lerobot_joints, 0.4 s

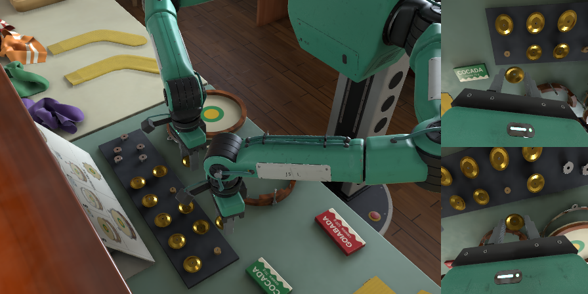R joints 89 13 -99 84 -91 80 -104, 612 17 91, 1 1 -100, -9 -100 -1, 42. L joints 91 39 -102 89 91 -77 35, 648 220 87, 1 -1 -100, -27 -96 1, 42. Torso joints 591. Base. Camera 968 675 877, -40 -58 -71, -82 58 -1
{"right_j1.pos": 88.9, "right_j2.pos": 13.3, "right_j3.pos": -98.6, "right_j4.pos": 83.7, "right_j5.pos": -90.8, "right_j6.pos": 80.4, "right_j7.pos": -104.3, "right_grip.pos": 39, "left_j1.pos": 91.3, "left_j2.pos": 39.1, "left_j3.pos": -102.4, "left_j4.pos": 89.4, "left_j5.pos": 90.8, "left_j6.pos": -77.3, "left_j7.pos": 34.6, "left_grip.pos": 39, "t1.pos": 590.8, "forward.pos": 0.0, "left.pos": 0.0, "turn_left.pos": 0.0}

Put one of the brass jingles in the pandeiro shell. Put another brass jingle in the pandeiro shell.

{"right_j1.pos": 89.4, "right_j2.pos": 18.1, "right_j3.pos": -99.2, "right_j4.pos": 105.7, "right_j5.pos": -93.1, "right_j6.pos": 80.6, "right_j7.pos": -79.7, "right_grip.pos": 31, "left_j1.pos": 92.4, "left_j2.pos": 40.6, "left_j3.pos": -103.2, "left_j4.pos": 105.0, "left_j5.pos": 88.6, "left_j6.pos": -77.6, "left_j7.pos": 21.9, "left_grip.pos": 31, "t1.pos": 591.0, "forward.pos": 0.0, "left.pos": -0.1, "turn_left.pos": 0.0}
